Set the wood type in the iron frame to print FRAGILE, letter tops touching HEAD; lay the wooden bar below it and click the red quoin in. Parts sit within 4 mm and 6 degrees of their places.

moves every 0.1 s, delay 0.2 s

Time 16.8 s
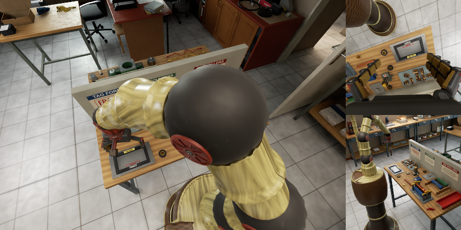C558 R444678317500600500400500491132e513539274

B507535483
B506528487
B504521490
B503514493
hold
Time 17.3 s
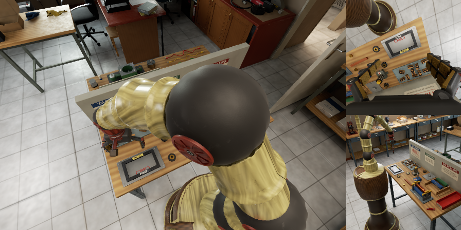C558 R445678317500600500400500491132e513539274

hold
hold
hold
hold
R494499503500498500460
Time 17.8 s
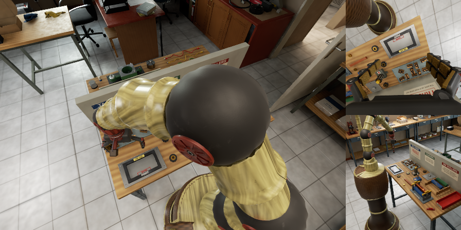C558 R444678317500600501400500491132e510539274

R488500508500496500460
R477506516500492500460
R467515523500489500500
R457530531500486501460
R452544535500484501460
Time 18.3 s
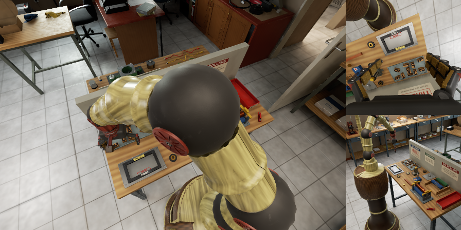C557 R436680322501600500402501482127e505542278

R450555535500483501460
R451560534501483501460
R459562529501485502463
R468561523501488502500
R480555515502493502500
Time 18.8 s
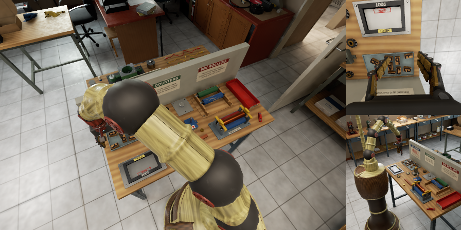C558 R412707340502600499411501455083e480565295

R490547507502496502500
R497533501
R500519499
R501507500
hold
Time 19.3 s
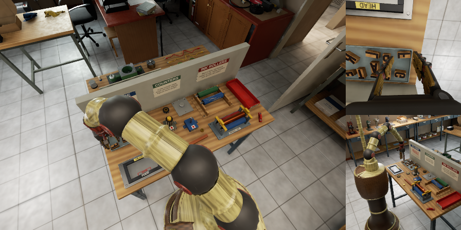C558 R404732346501600500416501446060e467588304

hold
R501498499
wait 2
R502497498
R502496498
R502496498
hold
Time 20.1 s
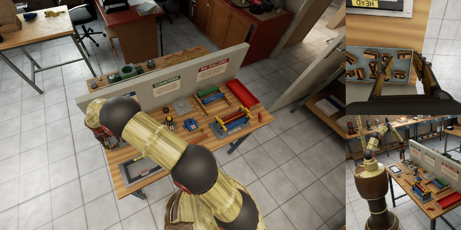C558 R404734346500600500416500446060e466590304

hold
R500502499
R499506499
R499513499
R499516500500500500484
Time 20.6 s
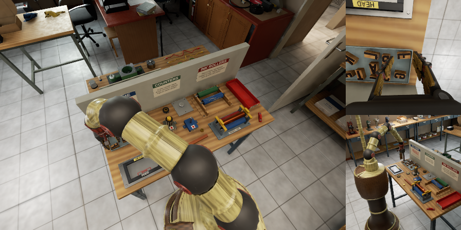C558 R403734346500600500416500446060e466590304

R500514499
R501509499
hold
R502499499
hold
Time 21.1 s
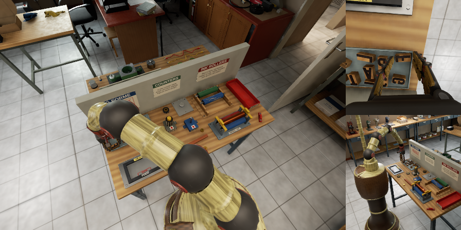C558 R403741346500600500416500446060e464595305

hold
hold
hold
R501492499500500500494
R502484498500499501500
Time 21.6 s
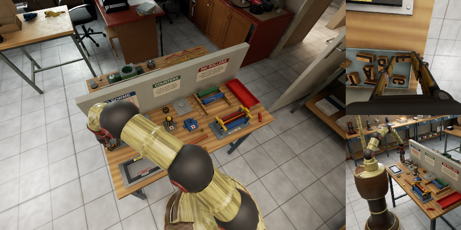C558 R403741346500600500416500446049e463596305

R508472497500495501500
R517467494500490500500
R530473490500481500500
R543484486499472499500
R554493483499465499500
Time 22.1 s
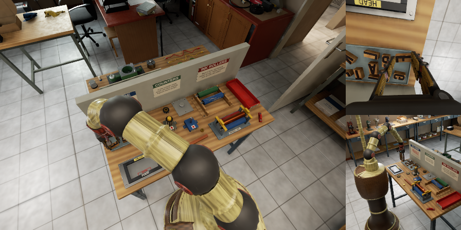C558 R406732344499600500420500440049e468587303

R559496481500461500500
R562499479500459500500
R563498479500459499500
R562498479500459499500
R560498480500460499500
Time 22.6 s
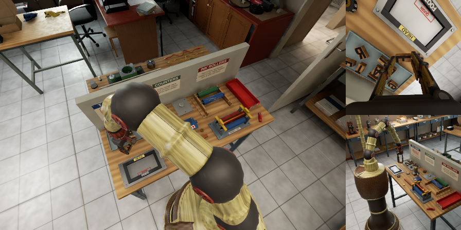C558 R433729336499600500471500404049e481572300

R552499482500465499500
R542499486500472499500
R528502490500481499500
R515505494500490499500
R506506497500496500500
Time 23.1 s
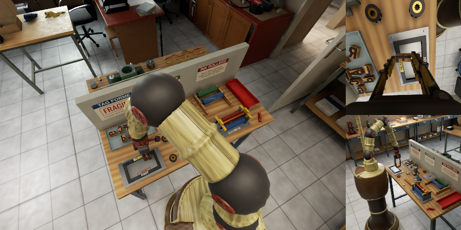C558 R460729327500600500535500406049e492564299

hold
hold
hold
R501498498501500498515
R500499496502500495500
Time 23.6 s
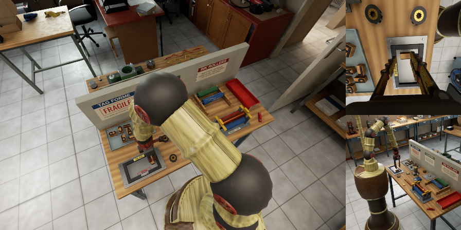C558 R464731325500600500544500410043e493565299

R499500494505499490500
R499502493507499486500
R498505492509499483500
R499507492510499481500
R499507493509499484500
